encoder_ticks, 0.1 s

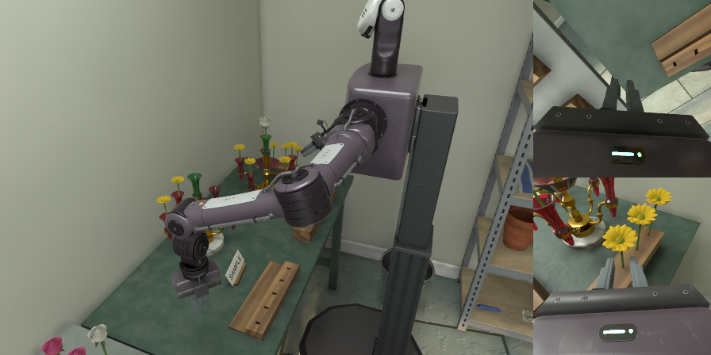R joints 48 72 -126 57 53 38 -86, 437 -507 128, 68 53 -50, 62 -79 0, 24. L joints 80 86 -102 87 -68 0 -130, 375 540 191, 0 0 -100, -66 -75 0, 12. Torso joints 851. Base. Camera -72 1105 984, 35 -79 -51, -92 -39 -3
2595,2870,617,2693,2651,2478,1068,24,2959,3030,890,3039,1271,2052,566,12,851,0,0,2048

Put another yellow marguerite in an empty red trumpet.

2590,2850,624,2680,2645,2469,1069,24,2959,3029,890,3038,1271,2052,566,12,851,0,0,2048
